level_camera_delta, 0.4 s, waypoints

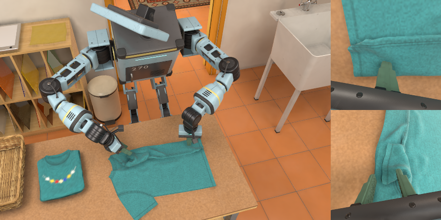R -188 1192 803, 57 82 12, 50 -23 -83, 43. L 121 1232 872, 0 100 0, -100 0 5, 0. Base. Camera 2048, 0 75 67, 100 0 0

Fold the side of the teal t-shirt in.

R498500486538533474503 L500502501500500500500
